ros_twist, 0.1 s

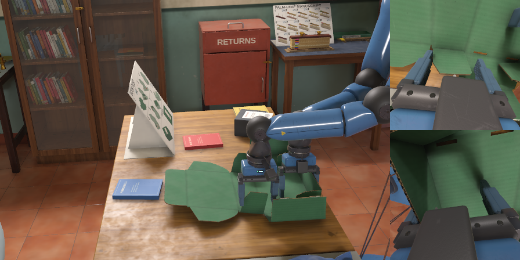R 462 35 16, 2 19 -98, 100 0 2, 94. L 607 121 56, 2 0 -100, -100 2 -2, 83. Base. Camera 830 1241 788, -4 -91 -41, -100 6 -4

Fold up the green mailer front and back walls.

right_twist: {linear: {x: 0.000, y: 0.000, z: 0.000}, angular: {x: 0.00, y: 0.00, z: 0.00}}
right_gripper: {position: 0.094}
left_twist: {linear: {x: -0.032, y: 0.005, z: 0.035}, angular: {x: 0.00, y: 0.00, z: 0.00}}
left_gripper: {position: 0.082}
cmd_vel: {linear: {x: 0.000, y: 0.000}, angular: {z: 0.00}}
